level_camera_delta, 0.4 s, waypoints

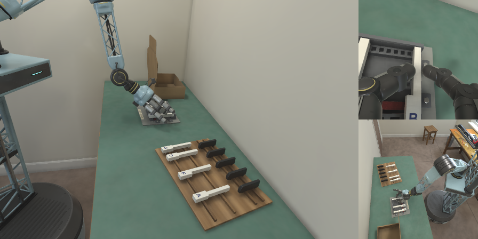R -37 498 1014, 78 62 9, 29 -23 -93, 10, tips 0 -17 175, 30 99 175, 0 16 177, -30 99 175. Base. Camera 555, 5 47 88, 100 -10 0

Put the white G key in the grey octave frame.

R511449466498500512511t500494501i500515490m500505500r500519487 B500500500
